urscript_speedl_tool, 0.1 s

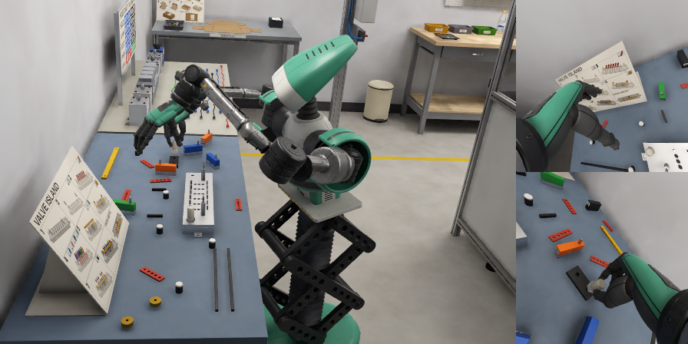R -274 821 1906, 0 100 -2, -87 -1 -49, 8, tips 15 30 124, 16 61 125, 6 44 66, -9 41 58, -21 40 53. L -238 595 1361, 0 100 0, 91 0 42, 96, tips 15 12 123, 21 -106 124, 4 -106 125, -13 -107 122, -28 -104 102. Base. Camera 897, 3 44 90, 100 -7 0

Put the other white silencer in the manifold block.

speedl(in_tool([-0.001, -0.001, -0.006, 0.00, 0.00, 0.00]), a=5) # right
rq_move(255) # right
set_thumb([0.000, 0.000, 0.000]) # right
set_index([0.000, 0.000, 0.000]) # right
set_middle([0.000, 0.001, -0.014]) # right
set_ring([0.000, 0.000, 0.000]) # right
set_little([0.000, 0.000, 0.000]) # right
speedl(in_tool([0.000, 0.000, 0.000, 0.00, 0.00, 0.00]), a=5) # left
rq_move(0) # left
set_thumb([0.000, 0.000, 0.000]) # left
set_index([0.000, 0.000, 0.000]) # left
set_middle([0.000, 0.000, 0.000]) # left
set_ring([0.000, 0.000, 0.000]) # left
set_little([0.000, 0.000, 0.000]) # left
set_base([0.000, 0.000, 0.00])
